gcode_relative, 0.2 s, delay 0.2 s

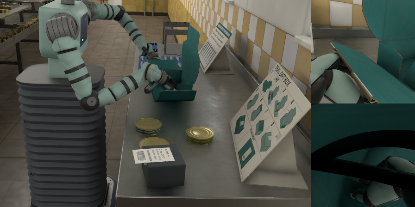R 539 -91 33, 78 -13 -61, 16 99 0, 0, tips 17 31 105, 17 41 104, 4 39 102. L 473 200 32, 2 -79 -61, -99 6 -11, 40, tips 12 -13 104, 18 -66 105, 3 -66 105. Base. Camera 380 -1629 610, 3 92 -39, 100 -2 3

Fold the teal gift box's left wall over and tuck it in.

T2 G91 G1 X-5.0 Y-9.5 Z4.0 A-0.5 B0.0 C2.6 S40.7
